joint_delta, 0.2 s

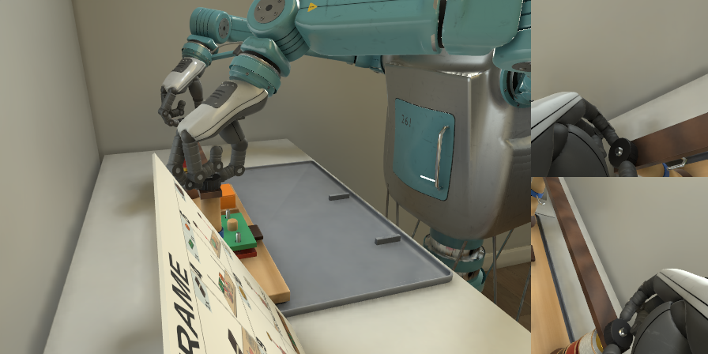R joints 112 30 -91 78 89 -59 15, 653 -106 188, 0 1 -100, 82 57 0, 18, tips 17 23 107, 17 70 108, 6 43 74. L joints 122 37 -105 88 70 -77 77, 649 237 187, 0 0 -100, -92 -39 0, 12, tips 19 -28 106, 17 -66 108, 7 -43 68. Torso joints 210. Base. Camera 708 697 384, -26 -89 -37, -96 28 -1

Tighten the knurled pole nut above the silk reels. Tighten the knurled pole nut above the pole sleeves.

R499500500499500500499501t500500500i500500500m500500499 L496518507507507539431488t499488495i502512495m500500497 B500500500
